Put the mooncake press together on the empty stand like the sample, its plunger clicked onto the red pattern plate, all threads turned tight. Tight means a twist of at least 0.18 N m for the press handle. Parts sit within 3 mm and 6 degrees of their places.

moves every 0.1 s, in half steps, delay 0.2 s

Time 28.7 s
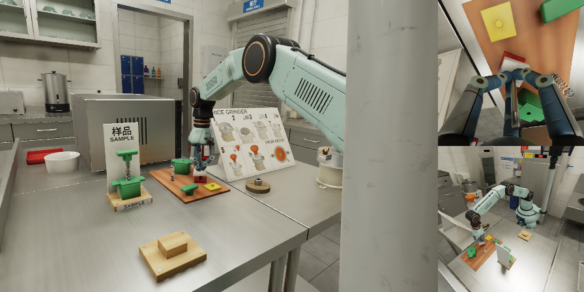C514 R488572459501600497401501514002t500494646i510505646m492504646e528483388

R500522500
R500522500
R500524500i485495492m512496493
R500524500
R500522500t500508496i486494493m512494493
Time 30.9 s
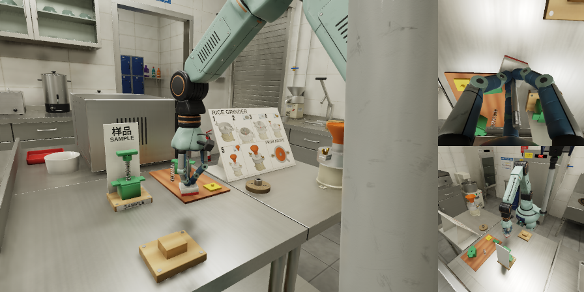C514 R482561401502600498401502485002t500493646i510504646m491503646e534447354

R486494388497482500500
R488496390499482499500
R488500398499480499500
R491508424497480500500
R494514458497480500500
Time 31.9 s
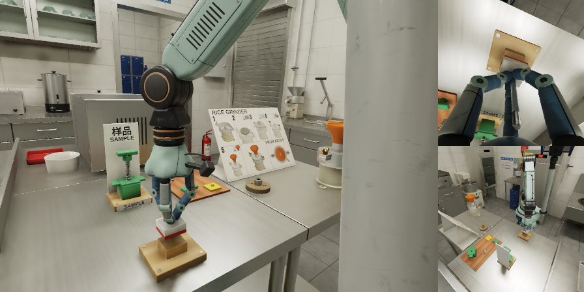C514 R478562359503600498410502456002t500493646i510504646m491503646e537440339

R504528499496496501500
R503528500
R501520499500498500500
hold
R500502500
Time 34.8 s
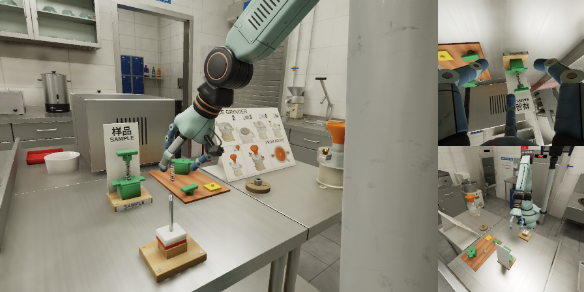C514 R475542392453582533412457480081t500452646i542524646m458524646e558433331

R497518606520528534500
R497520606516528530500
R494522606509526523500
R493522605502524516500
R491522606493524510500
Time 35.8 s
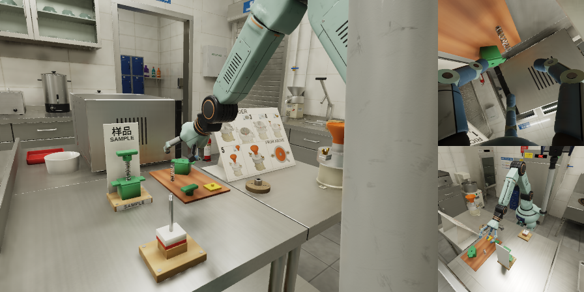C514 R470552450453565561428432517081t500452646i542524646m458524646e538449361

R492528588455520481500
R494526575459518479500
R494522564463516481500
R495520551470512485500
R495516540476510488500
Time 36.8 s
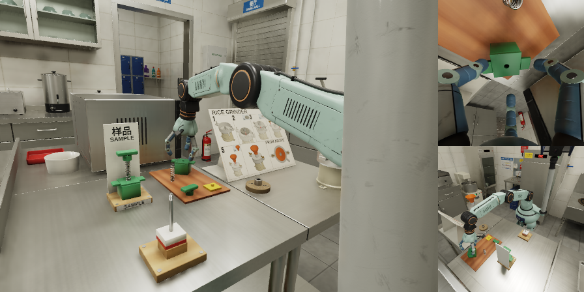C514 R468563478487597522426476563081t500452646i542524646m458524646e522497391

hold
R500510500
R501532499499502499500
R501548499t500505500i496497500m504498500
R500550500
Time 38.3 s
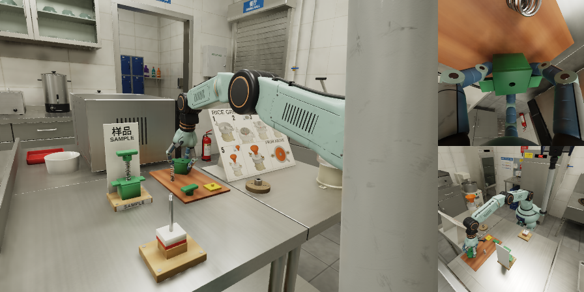C514 R468574478487597522426476563058t500462646i532520646m470517645e522500392

Ri483487494
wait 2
R503472486
R502444469500498500500
R504426448500496500500
R506428431500492500500i484486494
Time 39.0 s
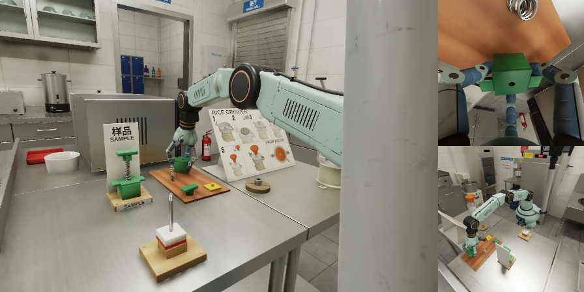C514 R468571476487597522426476563057t500462646i532519646m470517645e522497391

R508434418500488500500
R508446409497486500500
R507454404497486500500
R507462401499484499500
R506468400499482499500
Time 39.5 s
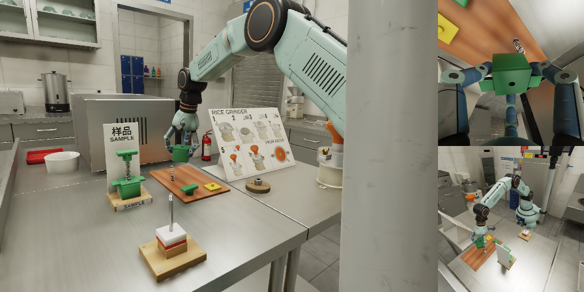C514 R470553456484597521421475556057t500461646i532519646m471517645e528468377

R507470398499482499500
R507474398499482499500
R507478398497480500500
R507482398497480500500
R506482397499480499500i484485494m514492496
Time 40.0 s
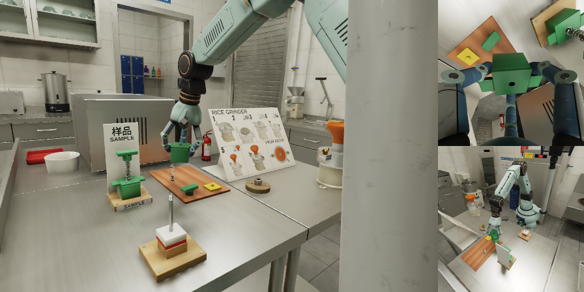C514 R473545428482597519413475542057t500461646i532519646m471517645e536449359

R506484397499480499500
R507484398497480497500
R507484398497480500500
R506484397497480500500
R506484397499478499500
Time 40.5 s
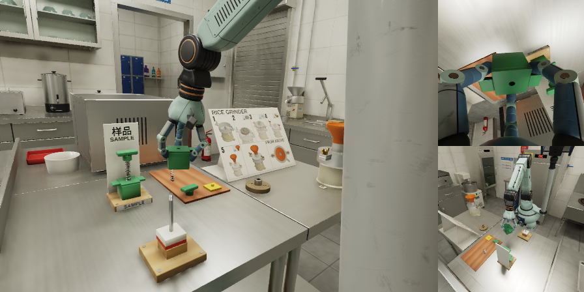C514 R475540400479597515406476525057t500461646i533518646m471517645e546438343

R506486397499478499500
R506486397497478500500
R506486400497478500500m512492495
R505488407499476499500
R503492419499474499500
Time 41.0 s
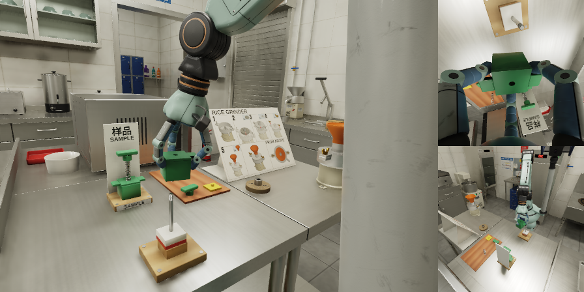C514 R477536372476597510403476506057t500461646i533518646m471517645e558433330

R501500450497476500500
R500508480497480500500
R499506496497488500500
hold
hold
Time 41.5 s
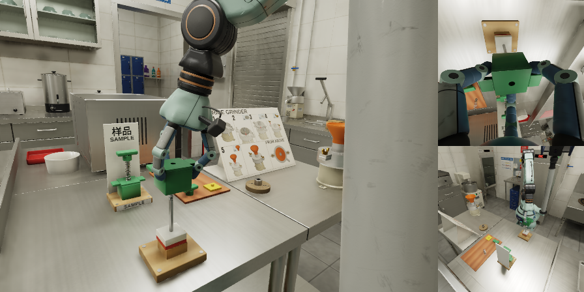C514 R479536358475597505404476487057t500461646i533518646m471517645e565431326

R497522503499502496500
R493546504499504493500t500516495m511491496
R493556504500504494500
R499552501
R501532499
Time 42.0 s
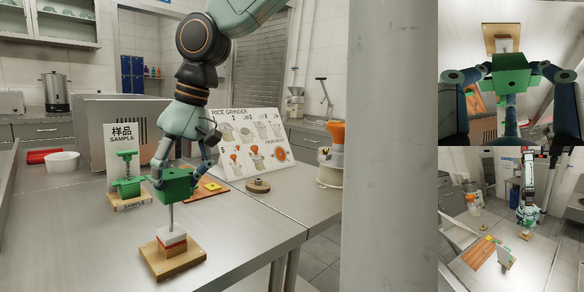C514 R478543358478598504403479488057t500461646i533518646m471516645e560432328

hold
R500500500
hold
R500502500
R500506500t501517495i483485493m511493496
R499512501
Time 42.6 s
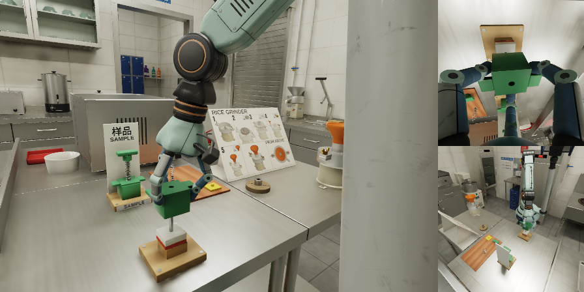C514 R478548358479598504403479489057t500461646i533518646m471516645e555433331

R499528501
R500542500
R500548500
R500546500m510492497
R501538499
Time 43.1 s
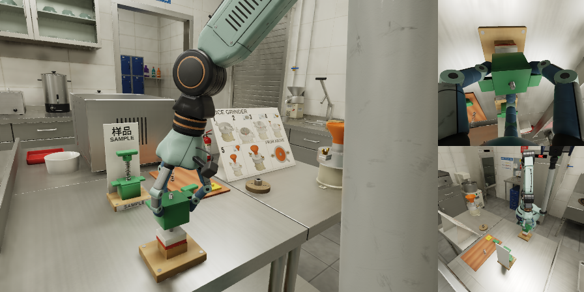C514 R478556358479598504403479489057t500461646i533518646m471516645e551434332

R501530499
R503522500
R503522500
R501526499
R500530500
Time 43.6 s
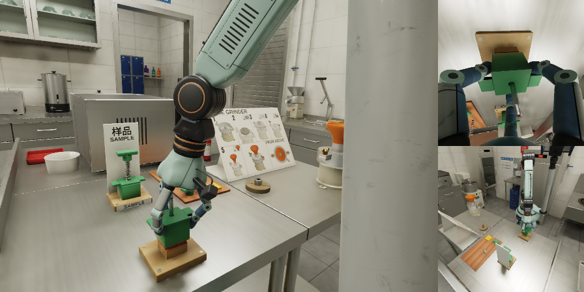C514 R478565358479598504403479489058t500461646i533518646m471516645e545436336

R500526500
R500518500
R503510500
R501504501
Rt501518495m509493497
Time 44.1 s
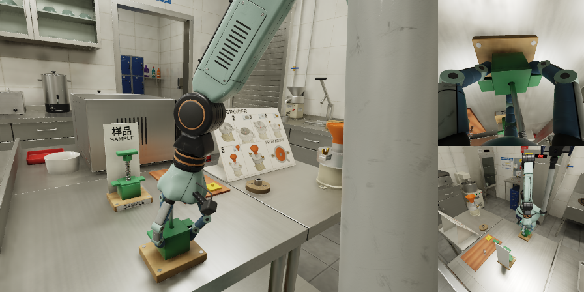C514 R478571358479598504403479488058t500461646i533518646m471516645e540439338

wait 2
Rt500509498i491492497m505496499
Rt500499500i500500501m501500500
Rt500498500i502501500m498501500
Rt500496500i503502500m496502500
Rt500490500i509505500m488507500
Rt500488500i511507500m487508501
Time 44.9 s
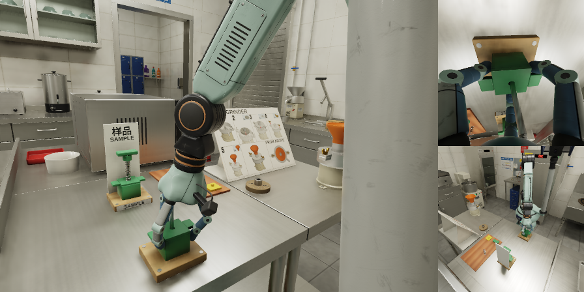C514 R478571358479598504403479488061t500459646i534519647m470517646e539439339

Rt500494500i508505500
Ri503502500
hold
hold
R500484500t500498500i501501500m498501500
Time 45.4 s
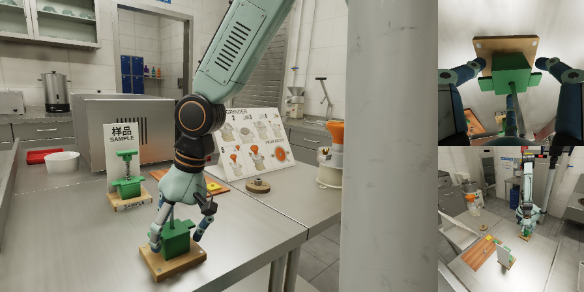C514 R478572358479598504403479489086t500449646i544525646m456525647e539439339

R500454500
R499424499
R501406499i501501500m499501500
R499404513504498507500
R495416537512500520500
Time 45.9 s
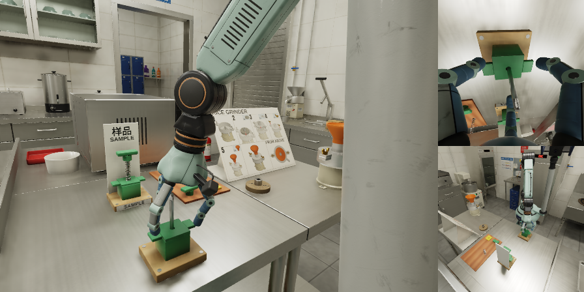C514 R478559358479598504403479489089t500447646i545526646m455526647e546436335

R492440562522502532500t500512500i489494500m510494500
R490470585530502538500
R488492595536502535500t500512500i490494500m510494500
R487504591537504531500t500512500i490494500m511494500
R488510584537504528500t500512500i490494500m511494500
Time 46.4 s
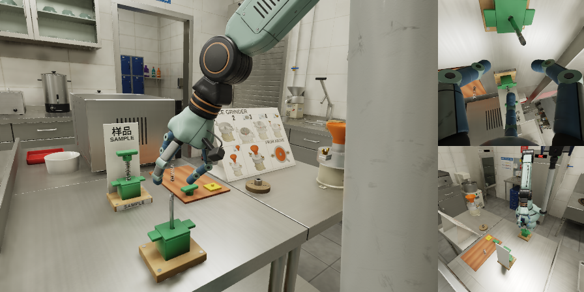C514 R475543374456587521411458483070t500457646i537521647m462522647e562432328

R491514592540504525500t500512500i489494500m511494500
R491518603541506521500t500502499i497498499m503498499
R487520608536506515500t500507498i491495497m509494497
R486520606528506508500t500501500i498499499m503498499
R484520605520506497500t500508498i491495497m509495497
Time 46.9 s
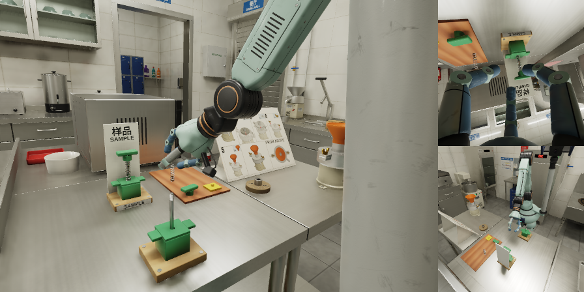C514 R471545399439563548421447470043t500471646i525515646m474515646e552435336

R483522603508504486500t500501502i500500502m500500502
R481524605494502475500t500503499i496498499m504498499
R481526602481500468500t500497501i503502502m497502502
R483526598473498462500t500499501i502501501m498501501
R483524589467498459500
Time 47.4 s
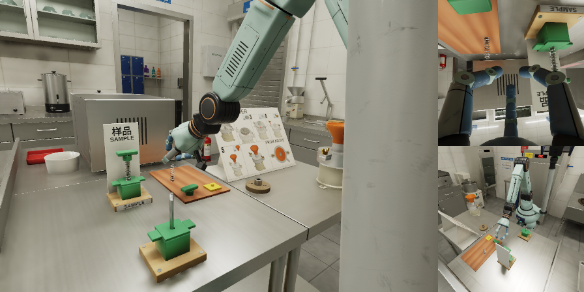C514 R466551428448566554415458468029t500477645i519511645m481511645e541443351

R487522579463498461500
R489522571461498462500
R489522560463498464500
R488522552466498466500
R488520544470498473500
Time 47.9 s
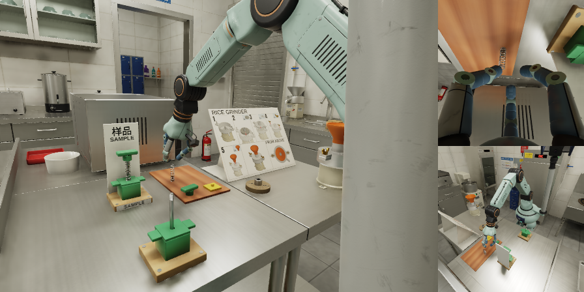C514 R462558449476594526405483475034t500475647i522513646m478512647e529459369

R492516537474500478500
R495510523484500485500
R499506507494500494500
R500500500
hold
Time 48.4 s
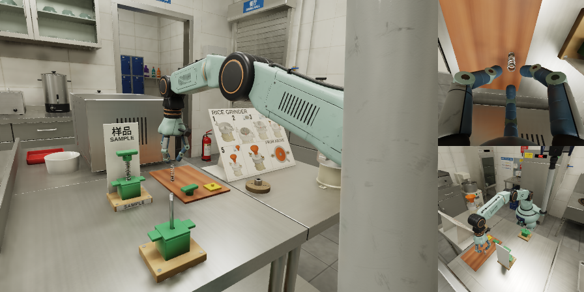C514 R461563457497600504403498476034t500475647i522513646m478512647e516493385

hold
R499518499
R500548494
R501562496
R501558499
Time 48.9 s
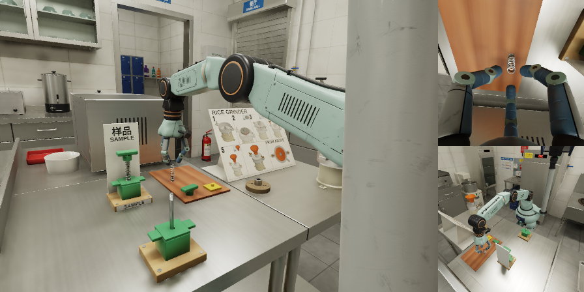C514 R461566456497600504403498476034t500475647i522513646m478512647e516494385

R500540500
R500516500
hold
Rt500502500i499500500m501500500
Rt500511500i490494500m510495500
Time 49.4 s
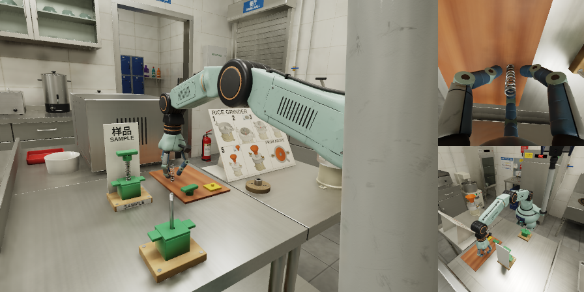C514 R461576456497600504403498476034t500475647i522513646m478512647e516496386

hold
Rt500504499i497498499m504498499
Rt500507497i492495496m509495496
Rt500503499i497498499m503498499
Rt500506498i494496498m506496498
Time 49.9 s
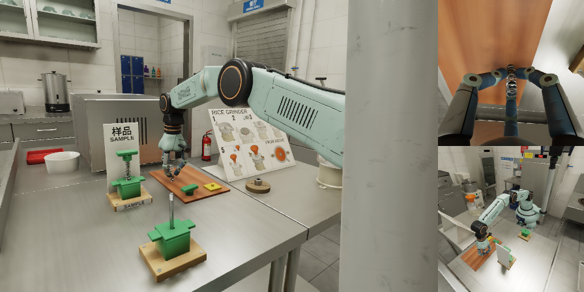C514 R461576456497600504403498476016t500484646i514508646m486508646e516496386

Rt500507497i493496497m506496497
Rt500508497i491495496m508495496
hold
hold
Ri492495495
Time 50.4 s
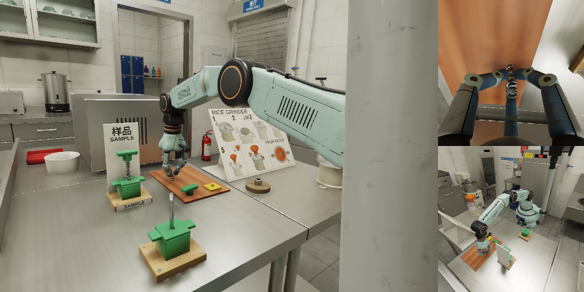C514 R461576456497600504403498476011t500487646i512507646m489507645e516496386

Ri492495496
Rt500506497i493495496m506497497
R500482497
R500454492500498500500
R504440467500492500500
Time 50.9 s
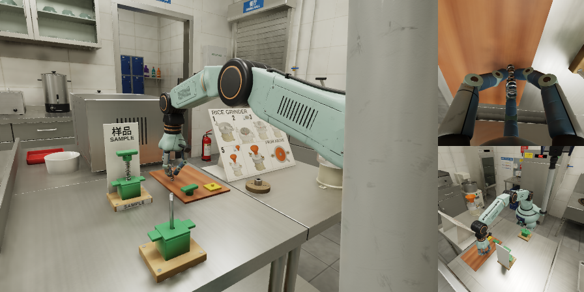C514 R461576456497600504403498476011t500486646i512507646m489507646e516496386

R512446431500486500500
R516454406500480500500
R516458398499478499500t500507497i492495496m507496497
R517464399499478499500
R516466398499478499500
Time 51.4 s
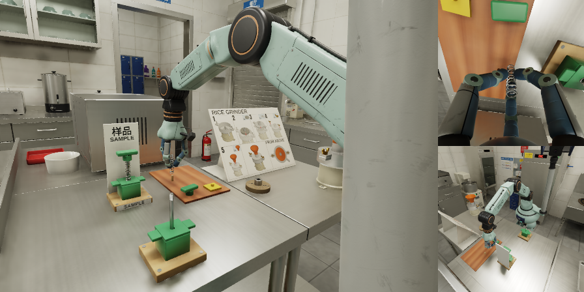C514 R463562440496600505406498465011t500486646i512507646m489507646e520474377

R516466398499478499500m507496496
R516466398499478499500
R514466399497478500500t500506497i493495496m506497496
R514468399497476500500i494495496m505497497
R516468398499476499500
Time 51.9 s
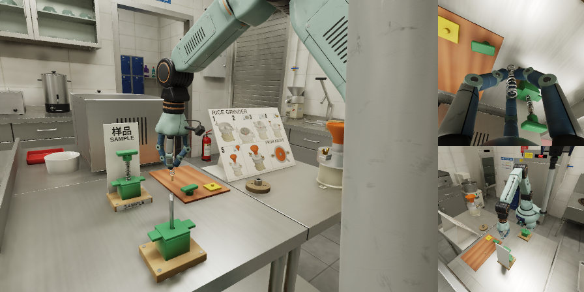C514 R468553413495600504415498447011t500487646i512507646m489507646e529453359

R516466398499478499500i493495496m506496497
R514466399497478497500t500507496i491494495m507496496
R514468399497476497500t500508496m508495496
R514468399499476499500
R514468399497476500500t500509496i490493494m509494495
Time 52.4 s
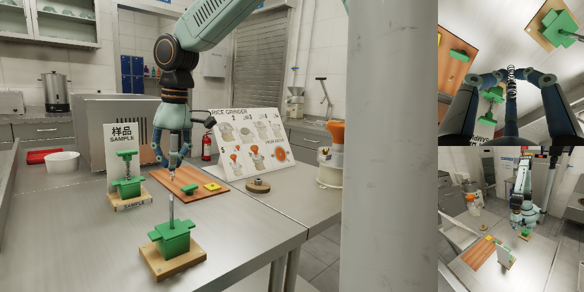C514 R473544386495600503429499430011t500487646i512507646m489507645e540440343

R515472405497474500500i489493494
R512476414499472499500
R508488438499474499500m509495495
R502500469497478500500
R499506493497484500500
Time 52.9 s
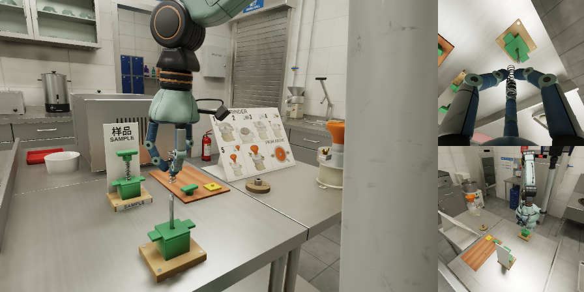C514 R477536360495600502448499415010t500487646i512507645m489506645e553434332

Rt500508496i491494495m508495496
hold
hold
R500516500497500503500
R500532500496500504500
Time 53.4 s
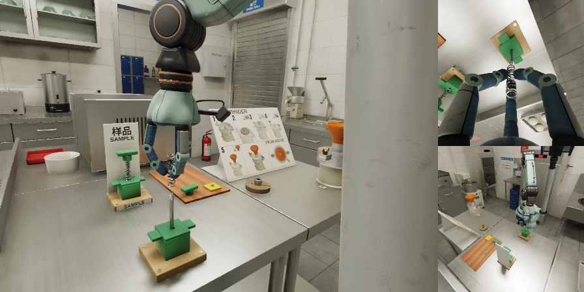C514 R478537358495600500456498410010t500487646i512507645m489507645e554433331

R500534500
R501534499
R500542500501500501500m508496496
R500554500
R500560500
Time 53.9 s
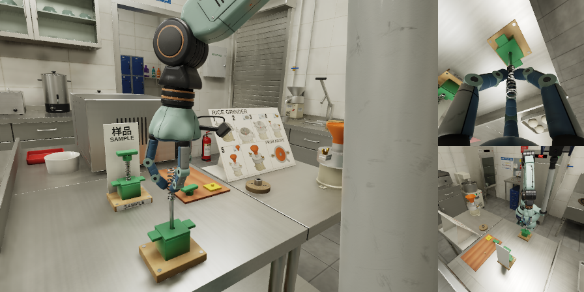C514 R478545358493600498456495410010t500487646i512507645m489507645e551434332

R501558501
R501546501
R500530500
R501514499
R501504499
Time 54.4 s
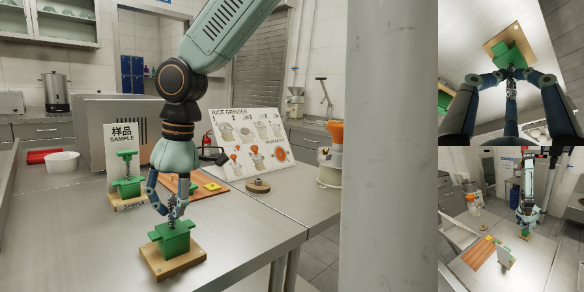C514 R478560358492600499456495410010t500487646i512507645m489507645e543437336

R500500500
hold
Rt500506497i493495496m506496497
Rt500502499i498498499m502499499
Rt500499500i501501500m499501500
Rt500497500i503502500m497502500
Rt500495500i504502500m496503500
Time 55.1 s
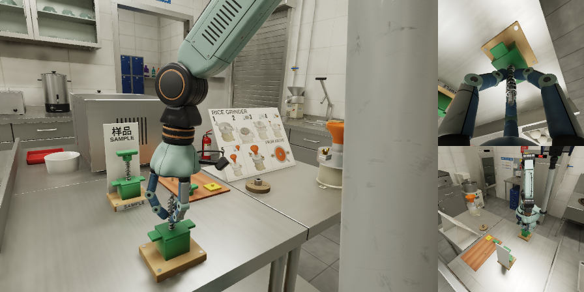C514 R478561358492600499456496410011t500486646i512507646m489507646e542437337

Rt500494500i505503500m495503500
Ri503502501m496502501
Rm497501501
R500494500t500494501i506503501m493503501
R500468500t500490500i509505500m490505500
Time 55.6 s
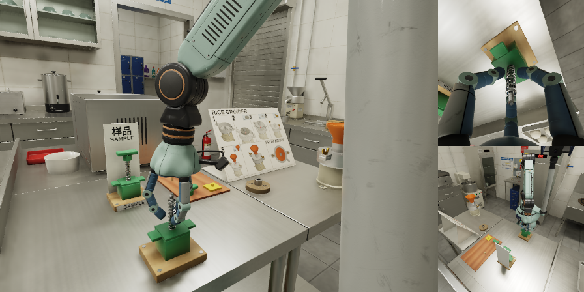C514 R478561358492600499456496410024t500480646i517510646m484510646e542437337

R500438503501500504500
R504424516510504521500m495503500
R507424532519508538500
R510446552526510545500
R511476569530512546500
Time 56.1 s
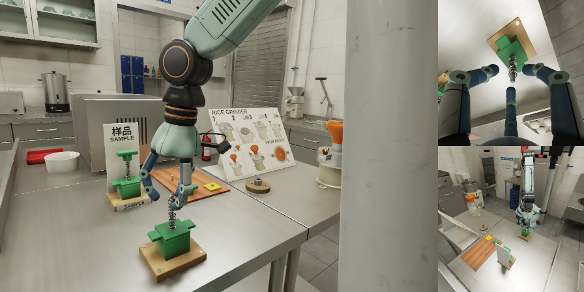C514 R477549360485599502455495411044t500470646i526515646m474515646e552434332

R509500579533514543500
R508510583534516542500
R509520590536518538500
R512526599534518531500
R514530609527518518500
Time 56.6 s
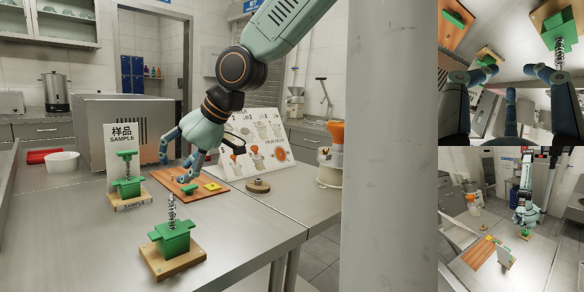C514 R478543379449580530446498416046t500469646i527515646m474515647e564431326

R511534606514516506500
R507536605500516489500
R504538599483514475500
R504538588470510465500
R502536575463508461500
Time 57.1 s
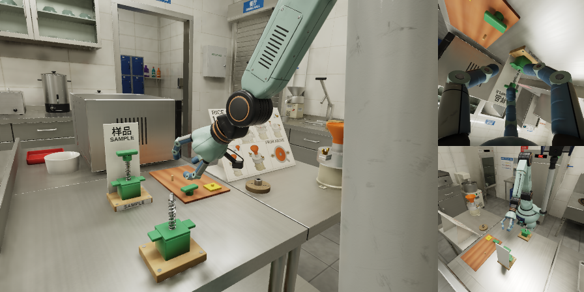C514 R480550407446567550435505424046t500469646i527515646m474515647e551436340

R502532564459506462500
R503532557459506462500
R502534547457504464500
R500532540460504466500
R499526530469504472500
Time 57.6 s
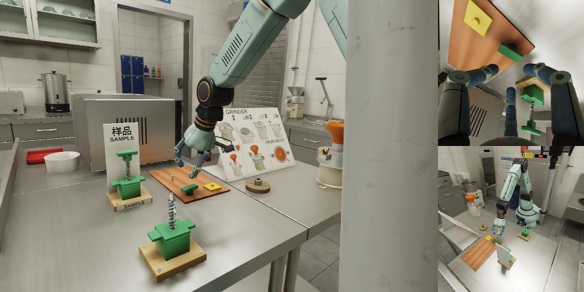C514 R481560425477594525431503427046t500469646i527515646m474515647e539446357

R499518521477502480500
R500510508487500490500
R501504501496500496500
hold
hold
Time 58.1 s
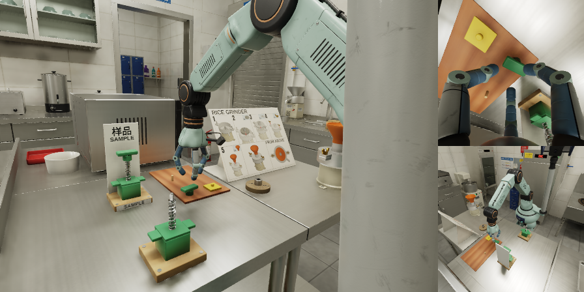C514 R482567432500600500430500429046t500469646i527515646m474515647e529461371

R500526500
R500552500500502500500t500504500i496498500m504498500
R500556500
R500544500t500504500i496498500m504498500
R500524500t500501500
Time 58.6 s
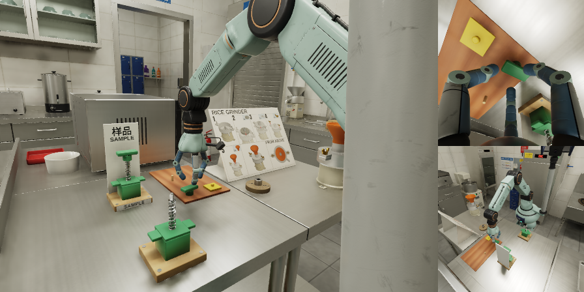C514 R482572432500600500429500429044t500470646i526515646m474515647e528464373

R500508500t500505499i494496498m506496498
Rt500501500i498499500m502499500
Rt500504499i495497498m505497498
R500500500t500501500i499500500m501500500
Rt500504499i495497498m505497498
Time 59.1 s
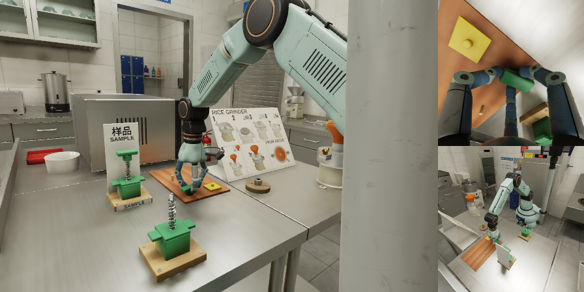C514 R482578432500600500429500429032t500476646i520512646m480512646e527466374

Rt500506498i492495497m508495497
Rt500507497i490494496m510494496
Rt500508497
hold
hold
R498476482500494500500
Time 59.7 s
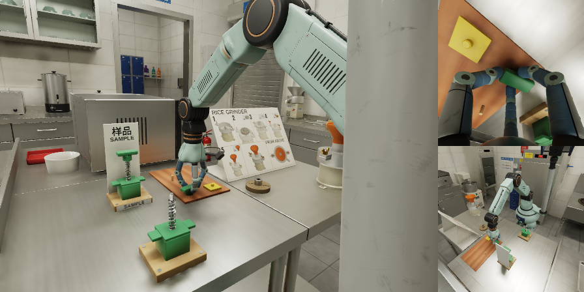C514 R482578432500600500429500429028t500477646i519511645m481510646e527466374

R495452462500484500500
R495442436500468500500
R493446418500456500500
R491448410500450500500
R491450407499448499500
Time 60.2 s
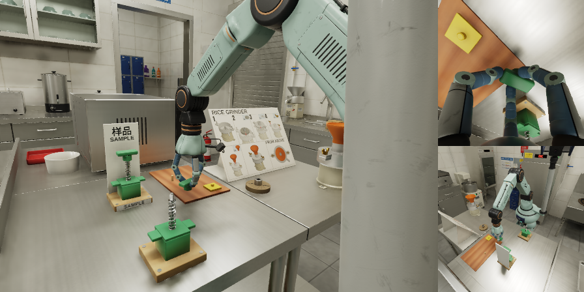C514 R481569421500600500443500418028t500478646i519511645m481510646e529459368

R492450405499448499500
R492452405497448500500
R491452407497448500500
R491452407499448499500
R491452407499446499500
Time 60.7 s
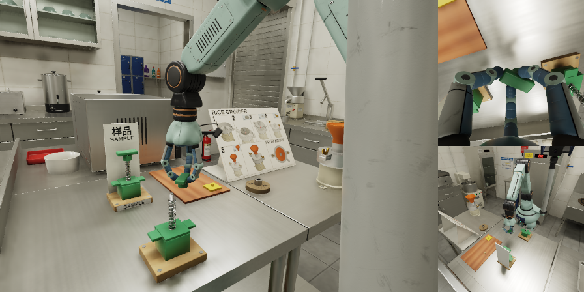C514 R479555396500600501487500401028t500478646i519511646m481511646e535445351

R491452407497448500500
R492452408497448500500
R491454410499448499500
R491462424499456499500
R494470443497468500500
